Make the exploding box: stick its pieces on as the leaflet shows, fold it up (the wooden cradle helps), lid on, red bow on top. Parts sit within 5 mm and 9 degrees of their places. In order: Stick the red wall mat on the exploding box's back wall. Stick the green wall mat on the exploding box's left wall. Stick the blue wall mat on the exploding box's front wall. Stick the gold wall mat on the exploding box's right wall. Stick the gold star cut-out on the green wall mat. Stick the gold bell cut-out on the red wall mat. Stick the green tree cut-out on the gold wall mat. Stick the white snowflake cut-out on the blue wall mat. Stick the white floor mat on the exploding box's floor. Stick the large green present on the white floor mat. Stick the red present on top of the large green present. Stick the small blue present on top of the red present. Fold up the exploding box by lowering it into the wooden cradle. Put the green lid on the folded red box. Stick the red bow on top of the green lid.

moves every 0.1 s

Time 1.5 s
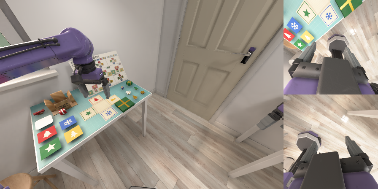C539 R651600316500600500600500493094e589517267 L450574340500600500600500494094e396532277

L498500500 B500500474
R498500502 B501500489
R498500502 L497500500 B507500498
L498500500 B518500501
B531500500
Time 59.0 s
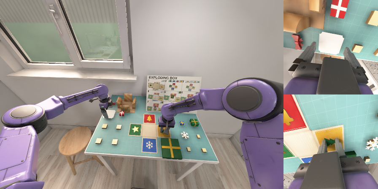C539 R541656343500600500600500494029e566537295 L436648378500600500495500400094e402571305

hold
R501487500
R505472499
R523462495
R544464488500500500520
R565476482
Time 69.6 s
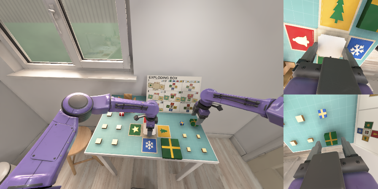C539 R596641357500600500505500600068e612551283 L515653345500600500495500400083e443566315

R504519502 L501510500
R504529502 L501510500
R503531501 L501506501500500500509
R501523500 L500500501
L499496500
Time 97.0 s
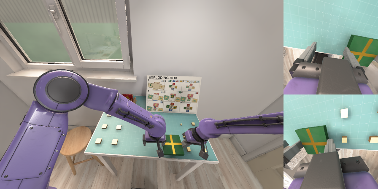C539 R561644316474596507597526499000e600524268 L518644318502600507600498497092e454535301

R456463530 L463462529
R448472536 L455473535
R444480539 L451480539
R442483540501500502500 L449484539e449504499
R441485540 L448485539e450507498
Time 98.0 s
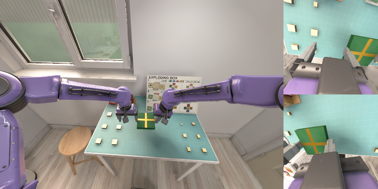C539 R524628343475596507597526499000e574526285 L481627345503600507600497497092e417536297

R440487540 L447487540
R440491540503501504500 L447488540502500501500e476512496
R440495540505501506500 L448490541504501503500e480511497
R441499539507501508500 L449491540506501505500e484510498
R443501537508501509500 L451493539507502506500
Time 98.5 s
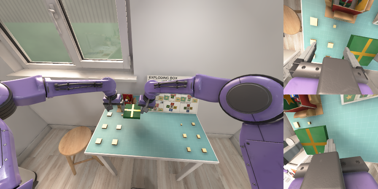C539 R502624359473596509596528499000e559535294 L459623361501600509600500497092e408540295

R451502532508501508500 L459494533507502505500
R460501525507501507500 L468496526505501504500
R474500515 L482497515
L493498507502500501500
R493498503
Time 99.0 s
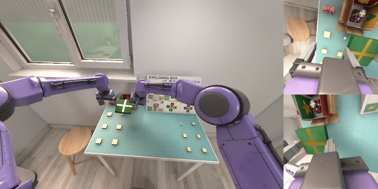C539 R486625370466592517594535500000e551543297 L444621372494598516600507495092e406542295

hold
hold
hold
B504500500
B516500501
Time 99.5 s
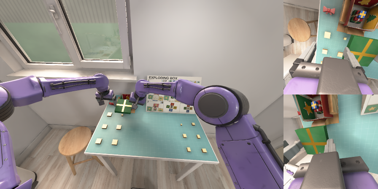C539 R486625371465592518594535500000e551543298 L443621373493598518600508495092e405542295

B532500502
B547500503
B555500504
B556500504
B548500503
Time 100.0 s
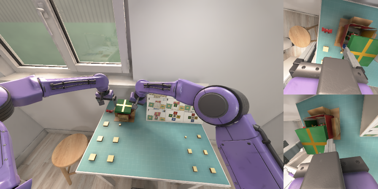C539 R486626370465592518594535500000e551543296 L443621372493598517600508495092e405542294

B535500502
B518500502
hold
hold
hold
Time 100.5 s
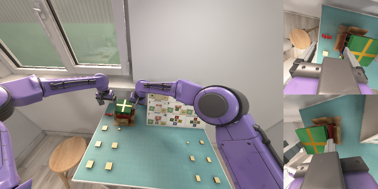C539 R486625370465592518594535500000e551543298 L443621373493598517600508495092e405542295

hold
hold
hold
hold
hold
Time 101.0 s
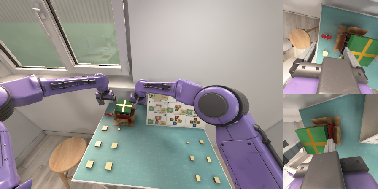C539 R486625370465592518594535500000e551543298 L443621373493598517600508495092e405542295

hold
hold
R497505499 L503506499
R497510497500501501500 L503511497499501499500
R497510496 L503511497
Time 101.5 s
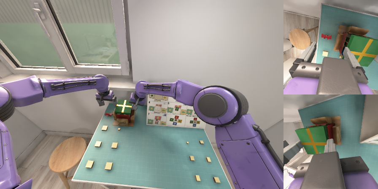C539 R486626370465592518594535500000e551544298 L443622373493598517600508495092e405542295

R497507498 L503507498
hold
hold
hold
R497500499 L503502499500501498500
R497503499 L503504499
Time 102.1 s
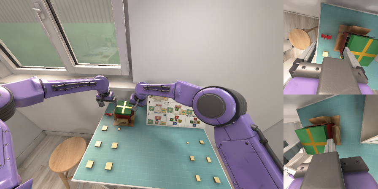C539 R486629370466592518594535499000e550544298 L443624372493598517600508494092e405543295

R497505499 L503506499
R497505500 L503506500
R495503503 L501505502
R493501505 L499503505
R491500507 L497501506
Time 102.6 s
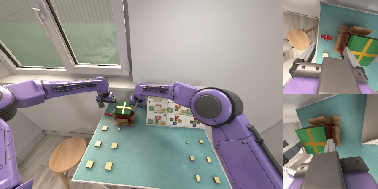C539 R485630370466592518594535499000e549545299 L442626373494598517600507494092e405544296

R491500507 L497500506
R493500505499500500500 L499503505498500498500
R495500503497500498500 L501506503496500496500
R496501501495500496500 L502509501494500494500
R497501501494500496500 L502510500494500493500
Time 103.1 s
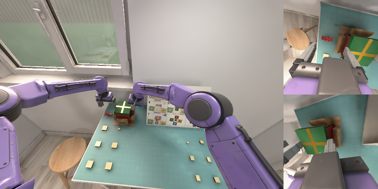C539 R483631372468593515594533498000e546549300 L441628375497599514600504494092e405546297

R496502501494500496500 L502511500493500493500
R497502501494500496500 L503511500494500494500
R499503499 L505510498
R500505497 L506508497
L506505497499500498500
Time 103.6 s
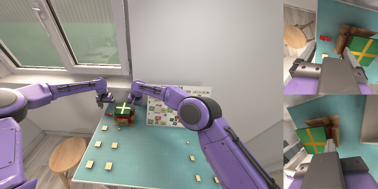C539 R484632371474596508596527496000e543554300 L441632375503600507600498494092e405550299

R499502497
hold
Re503501502
hold
L504499499
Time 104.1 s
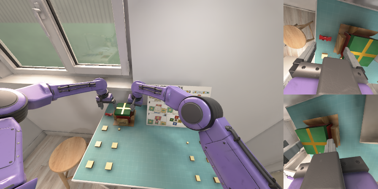C539 R484633371474596508596527496000e544554301 L441633374503600507600497494092e405550299

R498499500
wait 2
R497503500 L503503499
R498506500 L503506499
R499506499 L502506499
R501503499 L501503499499500499480
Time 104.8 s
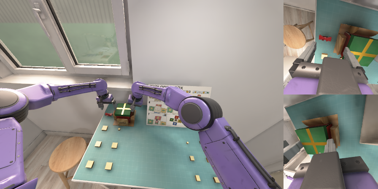C539 R484634371474596508596527496000e544555301 L441634374503600507600497494093e405550300

R504500499
R508497499 L499498499500501499500
R510483497499500500500 L498491500500506500500e495502498
R511468492499500499500 L497483501500513500500e494502497
R521465476498500495500 L497483501499527501500e494505498
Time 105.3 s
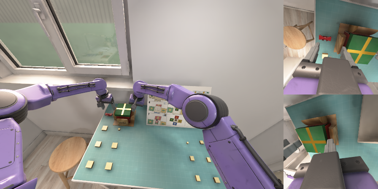C539 R486632371473596508596527496000e547551300 L441633374504600506600497491072e404551299

R533473459497500491520 L497488500498540501486e495510501
R544484446496500488500 L496495499498550502500
R549491440496501487522 L496498500499555502486
R551494438495501486500 L496500501499556503500
R551496438495501486500 L495500502500557503500
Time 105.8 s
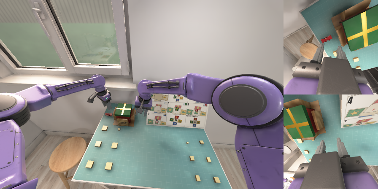C539 R502623351487599505599513494040e554530289 L439629374504600501573498431044e402555300

R546496444495500488500 L495500501500557503500e497513503
R538497453496500490500 L495502501500556502500e495514501
R525498470497500493500 L494510502501550502500e495516502
L493520503501543502500e496518503
L493533504501528501500
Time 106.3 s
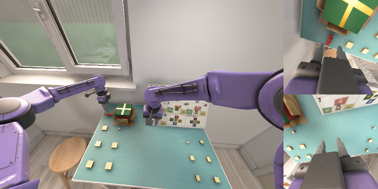C539 R516622335499600501600501494040e557520278 L437631375501600500513499401044e401560301

L493542504500515501500
L495539502
L497529501
R500500499 L499515500501500500500
hold
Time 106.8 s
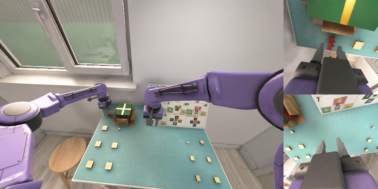C539 R516622334500600500600500493040e557520278 L435645376500600499494499400044e402567303

hold
hold
L500500500
hold
L500507500
L500520501
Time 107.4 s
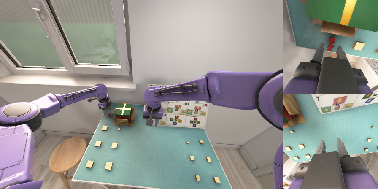C539 R516622334500600500600500494040e557520278 L435646376500600500494500400044e401567303

L500526502
hold
L501510501
hold
hold
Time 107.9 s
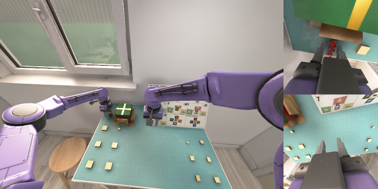C539 R516622334500600500600500494040e557520278 L435652377500600500494500400044e403569304

hold
L500500500500500500467
hold
hold
hold
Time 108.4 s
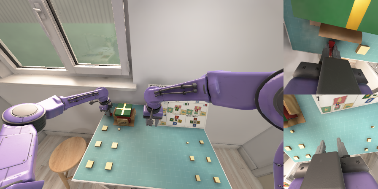C539 R516622334500600500600500494040e557520278 L435652377500600500494500400014e403570304

hold
hold
hold
L500484500
L500467500e495489495
L502444500e495479493
